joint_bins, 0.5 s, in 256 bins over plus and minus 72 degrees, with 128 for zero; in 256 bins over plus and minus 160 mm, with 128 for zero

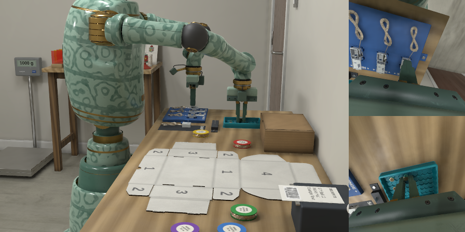R joints 96 13 -113 72 -106 79 -55, 547 -72 838, 0 0 -100, 100 1 0, 11. L joints 91 29 -104 124 103 -95 126, 348 84 864, -1 0 -100, -1 100 0, 0. Torso joints 302. Base. Camera 517 -1730 1252, -13 96 -24, 99 13 0

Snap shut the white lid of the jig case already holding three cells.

135 129 129 132 130 134 127 19 124 127 127 124 123 130 124 0 128 128 128 128
